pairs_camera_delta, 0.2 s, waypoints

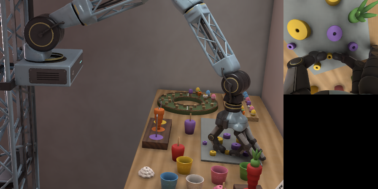R 327 223 1447, -3 95 30, 82 20 -54, 13, tips 0 -23 158, 30 121 160, 0 14 160, -30 121 159. Base. Camera 636, 3 -96 -29

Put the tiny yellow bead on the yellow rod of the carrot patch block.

position x=+0 y=-2 z=-1 grip=-13 thumb thumb_x=+0 thumb_y=+6 thumb_z=-2 index index_x=+0 index_y=-8 index_z=+6 middle middle_x=+0 middle_y=-8 middle_z=-3 ring ring_x=+0 ring_y=-8 ring_z=+6
